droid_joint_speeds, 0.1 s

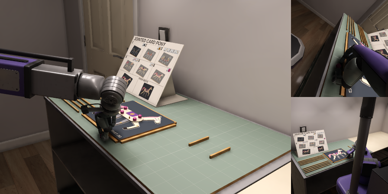R joints 30 83 109 33 -100 -117, 544 -181 11, 0 0 -100, 4 100 0, 7, tips 18 29 104, 18 66 105, 7 36 87, -9 31 78, -18 32 70. Torso joints 697. Base. Camera 324 -1017 452, 39 86 -33, 91 -42 0

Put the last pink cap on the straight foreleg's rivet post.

[0.00, -0.01, 0.006, 0.00, 0.01, -0.01, 0.93, 0.000, 0.000, 0.000, 0.000, 0.000, 0.000, 0.000, 0.000, 0.000, 0.000, 0.000, 0.000, 0.000, 0.000, 0.000, 0.000, 0.000, 0.000, 0.00]
